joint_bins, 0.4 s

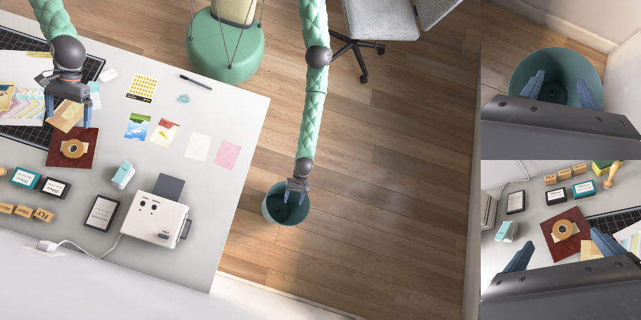R joints 74 40 -72 90 41 -65 -128, 1020 -222 857, 74 1 -68, 2 -100 0, 110. L joints 31 34 -25 44 -138 24 2, 940 658 342, 71 13 -69, 18 -98 0, 63. Torso joints 514. Camera 1233 336 1730, -29 0 -96, -30 95 9

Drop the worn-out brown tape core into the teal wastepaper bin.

128 128 128 127 128 128 128 255 107 143 143 180 107 158 155 255 128
